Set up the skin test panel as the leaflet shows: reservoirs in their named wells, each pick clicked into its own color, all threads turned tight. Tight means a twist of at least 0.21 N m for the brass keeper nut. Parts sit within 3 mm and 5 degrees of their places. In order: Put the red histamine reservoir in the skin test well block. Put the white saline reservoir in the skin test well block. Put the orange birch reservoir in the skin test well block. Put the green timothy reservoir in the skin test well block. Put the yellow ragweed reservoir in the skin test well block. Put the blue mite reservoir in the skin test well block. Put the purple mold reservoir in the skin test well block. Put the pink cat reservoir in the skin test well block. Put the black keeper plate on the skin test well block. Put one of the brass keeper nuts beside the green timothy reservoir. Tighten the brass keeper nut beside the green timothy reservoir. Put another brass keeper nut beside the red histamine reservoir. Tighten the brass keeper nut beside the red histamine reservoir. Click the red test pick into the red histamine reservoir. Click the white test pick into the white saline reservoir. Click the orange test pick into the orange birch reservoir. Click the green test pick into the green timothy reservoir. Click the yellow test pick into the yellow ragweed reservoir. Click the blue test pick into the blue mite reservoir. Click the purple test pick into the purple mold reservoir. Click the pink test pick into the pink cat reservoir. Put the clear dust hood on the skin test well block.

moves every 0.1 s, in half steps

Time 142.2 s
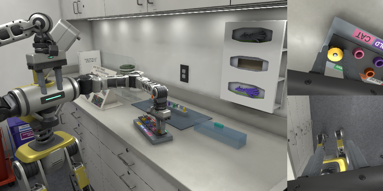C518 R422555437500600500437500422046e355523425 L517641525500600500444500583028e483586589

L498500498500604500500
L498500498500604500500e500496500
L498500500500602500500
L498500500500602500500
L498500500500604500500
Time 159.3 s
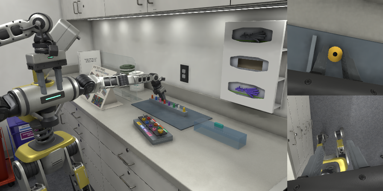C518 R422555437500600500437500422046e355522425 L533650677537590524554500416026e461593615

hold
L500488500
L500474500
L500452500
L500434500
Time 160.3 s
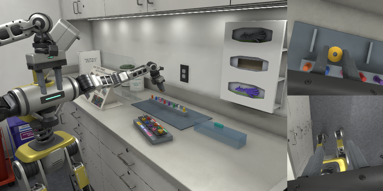C518 R422555437500600500437500422046e355522425 L530628669536590526557501418026e448594623

L468498417498490500500e444544514
L464502406498488502500e451540507
L463502399498488502500e458532505
L460504397498488502500e462526504
L460504397498488502500e473522500
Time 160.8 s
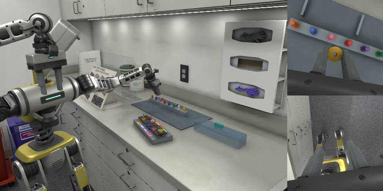C518 R422555437500600500437500422046e355522425 L519627642533590530567501425026e435603625

L462504397498488502500e482518498
L462504397498488502500e488510499
L462504397498488500500e490488506
L460504397498488502500e495464513
L460504395498488502500e507446514
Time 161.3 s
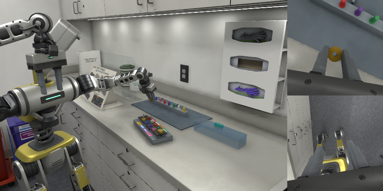C518 R422555437500600500437500422046e355522425 L510627617530589534574501433026e431601627

L460504395498488502500e518442510
L460504395498488502500e532446503
L461502399498488502500e544446498
L463502401498488502500e556448490
L467508412498490502500e559454483
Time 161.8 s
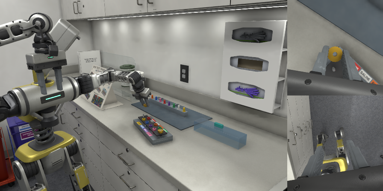C518 R422555437500600500437500422046e355522425 L499627590526589536581500442026e441586627

L473512430498492502500e552474479
L482516455498494502500e537490484
L490520479
L495516493
hold
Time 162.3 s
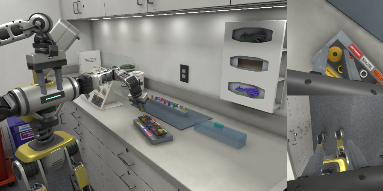C518 R422555437500600500437500422046e355522425 L495631580524590537584500445026e448582624

L500502500
hold
hold
L502508500
L504516501
L502520502
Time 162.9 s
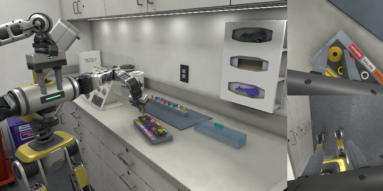C518 R422555437500600500437500422046e355522425 L495633580524590537584500445026e448582624

L502518502
L500518500
L500518500
L502516500
L500512500
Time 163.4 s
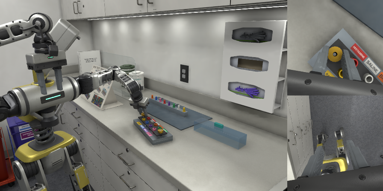C518 R422555437500600500437500422046e354522425 L495638580524590537584500445026e449582623

L500508500
hold
hold
L502504500500500500511
hold
hold
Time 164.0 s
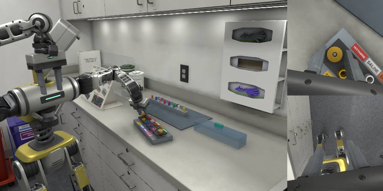C518 R422555437500600500437500422046e354522425 L495639580524590536584500446037e449582623

hold
L498498500500500502500
L498500500490500506500
L500502498479500512500
L500502498474500515500
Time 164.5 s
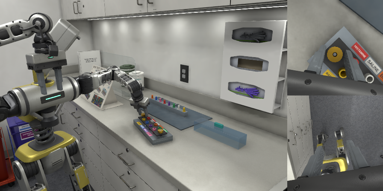C518 R422555437500600500437500422046e355522425 L495639580521593532584500446037e446582625

L498502498476500517500
L498500498476500517500
L498500498474500515500e483510504
L498502498474500515500
L498502498476492515500
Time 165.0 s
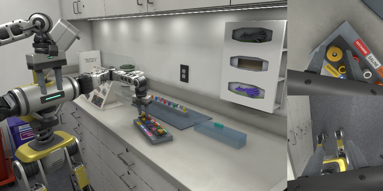C518 R422555437500600500437500422046e355522425 L495640579506599509584500446037e441584627

L500500500486456509500
L500500500495416503500e498504502
L500500500500398500500
L500500500500402500500e500508498
L500500500500440500500
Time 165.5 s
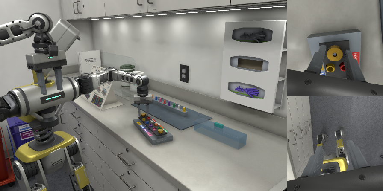C518 R422555437500600500437500422046e355522425 L495640579500600500599500513037e440585627

L500500500500478498500
hold
hold
hold
L498500502500502502463
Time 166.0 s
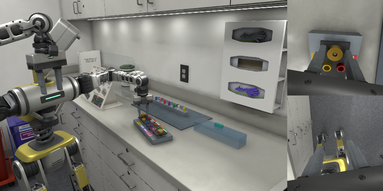C518 R422555437500600500437500422046e354522424 L495640579500600500597500522037e440585627

hold
L500500500500500500500
hold
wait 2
L500502500500506500500
L500502500500544500500
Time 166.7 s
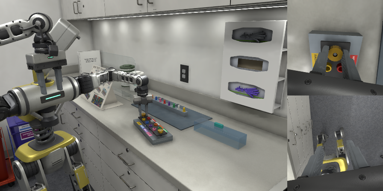C518 R422555437500600500437500422046e354522424 L494640579500600500598500520026e440585627

L500502500500584500500
L500502500500600500500e502500498
L500502500500604500500
L500502500500604500500
L500502500500604500500e500500500
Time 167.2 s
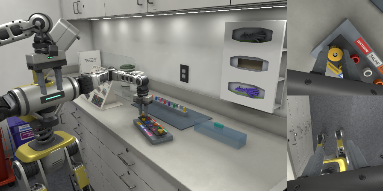C518 R422555437500600500437500422046e355522425 L494640579500600500577500437026e440584627

L500502500500606500500
L500502500500606500500
L500502500500604500500e498502502
L500502500500604500500
L500502500500604500500
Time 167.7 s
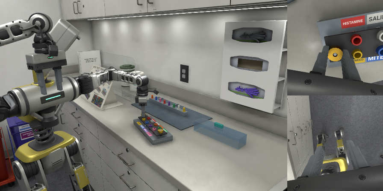C518 R422555437500600500437500422046e355522425 L494640579500600500500500400026e440584627

L500502500500604500500e498498502
L500502500500604500500
L500502500500604500500e498500502
L500502500500604500500
L500502500500604500500e498500502
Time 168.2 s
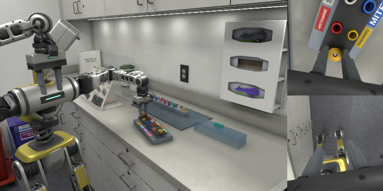C518 R422555437500600500437500422046e355522425 L494640579500600500412500453026e440583627

L500504500500604500500
L500504500500606500500e500504498
L500504500500606500500
L500504500500604500500
L500504500500604500500e500498500
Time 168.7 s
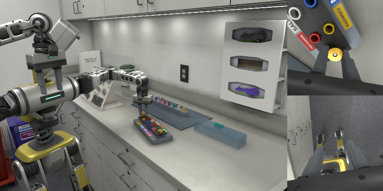C518 R422555437500600500437500422046e354522425 L494640579500600500412500548026e440583627

L500504500500604500500
L500504500500604500500e500504498
L500504500500604500500
L500504500500604500500
L500504500500604500500e500500500
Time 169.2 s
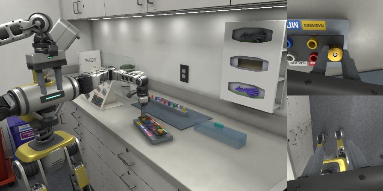C518 R422555437500600500437500422046e354522424 L494640579500600500492500600026e440582627

L500504500500604500500
L500504500500598500500
L500504500500562500500
hold
hold
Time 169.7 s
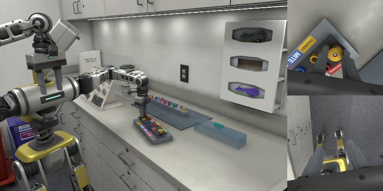C518 R422555437500600500437500422046e355522425 L494640579500600500555500583026e440582627

hold
L500504500500500500510
hold
L500502500
hold
L500498500
L500498500
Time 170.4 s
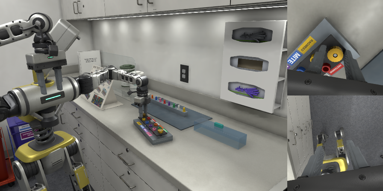C518 R422555437500600500437500422046e355522425 L494640579500600500556500583036e440582627

L500498500500476500500e503508497
L500498500500434500500
L502498500500406500500
L500500500500398500500e502500498
L500500498500398500500
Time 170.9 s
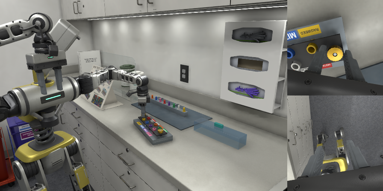C518 R422555437500600500437500422046e355523425 L494640579500600500507500600036e440583627

L500500498500398500500e500504500
L500500500500398500500
L500500500500396500500
L500500500500396500500e500504498
L500500500500398500500
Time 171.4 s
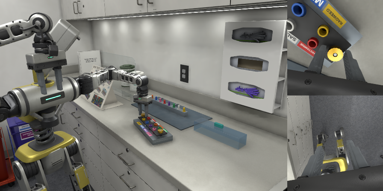C518 R422555437500600500437500422046e355522425 L494640579500600500416500554036e440583627

L500500500500398500500
L500502500500396500500e500502500
L500500500500396500500
L500500500500398500500e500504500
L500500500500398500500
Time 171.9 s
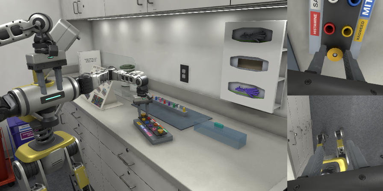C518 R422555437500600500437500422046e355523425 L494640579500600500408500461036e440583627

L500500500500398500500
L500500500500398500500e500502500
L500500500498396500500
L500500500498396500500e498506500
L500500500500398500500
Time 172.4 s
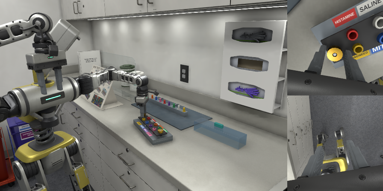C518 R422555437500600500437500422046e355523425 L494640579500600500481500402036e440584627

L500500500500398500500
L500500500500396500500e498504502
L500500500500396500500
L500500500500398500500
L500500500500398500500e498502502
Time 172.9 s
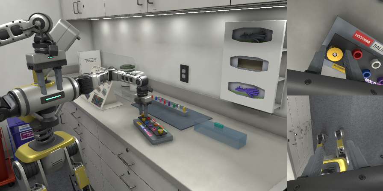C518 R422555437500600500437500422046e355523425 L494640579500600500570500429036e441584627

L500500500498396500500
L500500500498396500500
L500500500500398500500e498504502
L500500500500398500500
L500500500500398500500
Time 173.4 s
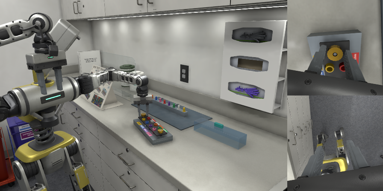C518 R422555437500600500437500422046e355522425 L494640579500600500598500518036e440585627

L500500500500420500500e500500500
L500500500500462500500
L500500500500490500500
hold
L500500500500500500464
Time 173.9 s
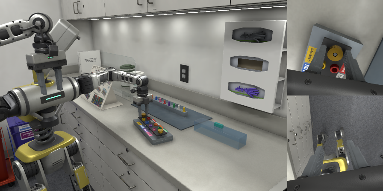C518 R422555437500600500437500422046e355522425 L494640579500600500585500553036e440585627

hold
hold
hold
L500500500500524500500
L500500500500566500500e498502502
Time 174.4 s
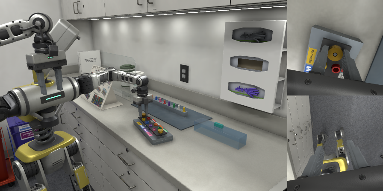C518 R422555437500600500437500422046e355522425 L494640579500600500592500540028e440584627

L500500500500594500500
L500500500500602500500
L500500500500602500500e498500502
L500500500500602500500
L500502500500602500500
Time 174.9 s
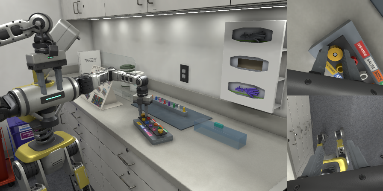C518 R422555437500600500437500422046e355523425 L494640579500600500590500457028e440584627

L500502500500604500500e500500500
L500502500500604500500
L500502500500602500500
L500502500500602500500e500502498
L500502500500604500500
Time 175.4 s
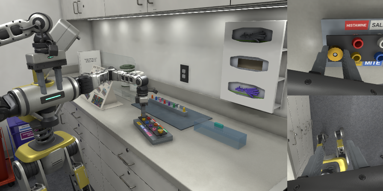C518 R422555437500600500437500422046e355522425 L494640579500600500505500400028e440584627

L500502500500604500500
L500502500500602500500e500500500
L500502498500602500500
L500502498500604500500
L500502498500604500500e500502500
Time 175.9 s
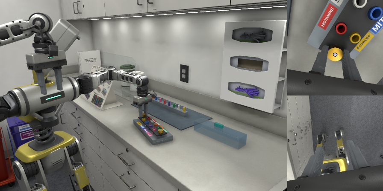C518 R422555437500600500437500422046e355522425 L494640579500600500420500440028e440583627

L500502498500604500500
L500502498500604500500
L500502498500602500500e500500500
L500502498500602500500
L500502498500604500500
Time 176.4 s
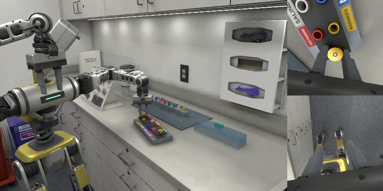C518 R422555437500600500437500422046e354522425 L494640579500600500405500532028e441583627

L500502498500604500500e498502502
L500502498500602500500
L500502498500602500500
L500502498500604500500e500500500
L500502498500604500500
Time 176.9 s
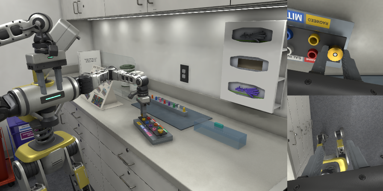C518 R422555437500600500437500422046e355522425 L494640579500600500464500593028e441583627

L500502498500604500500
L500502500500604500500e498498502
L500502500500602500500
L500502500500580500500
L500502500500538500500
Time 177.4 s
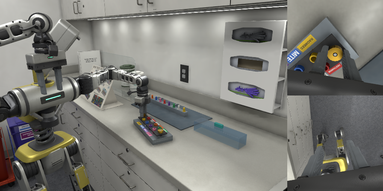C518 R422555437500600500437500422046e355523425 L494640579500600500554500584028e441582627

L500502500500510500500
hold
hold
L500502500500498500510
L500502500500498500508
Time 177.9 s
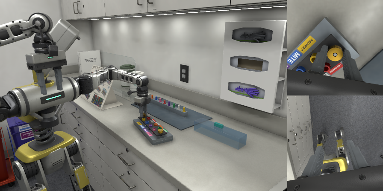C518 R422555437500600500437500422046e355523425 L494640579500600500555500583030e441582627

hold
hold
L500500500500476500500e498506500
L500500500500436500500
L500498500500408500500
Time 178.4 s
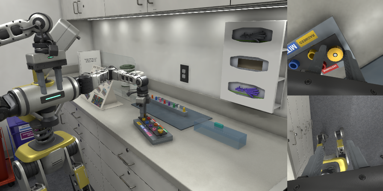C518 R422555437500600500437500422046e355522425 L494640579500600500526500597036e440582627

L500500500500398500500e500502500
L500500500500396500500
L500500500500396500500e500508498
L500500500500398500500
L500500500500398500500
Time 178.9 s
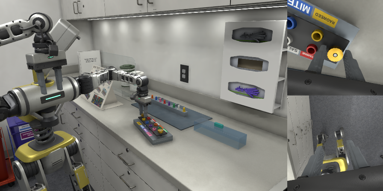C518 R422555437500600500437500422046e355522425 L494640579500600500435500576036e440583627

L500500500500398500500
L500500498500398500500e500502500
L500500500500396500500
L500500500500396500500e500508498
L500500500500398500500
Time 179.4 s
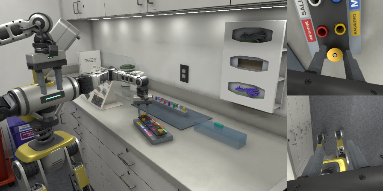C518 R422555437500600500437500422046e354522425 L494640579500600500401500489036e440584627

L500500500500398500500
L500500500500398500500
L500500500500398500500e500504500
L500500500500396500500
L500500500500396500500
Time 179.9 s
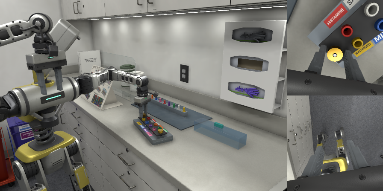C518 R422555437500600500437500422046e355523425 L494640579500600500454500411036e440584627

L500500500500398500500e500502500
L500500500500398500500
L500500500500396500500e500508498
L500500500500396500500
L500500500500398500500
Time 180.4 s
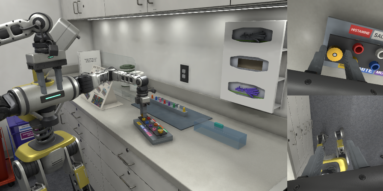C518 R422555437500600500437500422046e354522424 L494640579500600500547500412036e440584627

L500502500500398500500
L500500500498398500500e498506500
L500500500500398500500
L500500500500396500500
L500500500500396500500e500502500
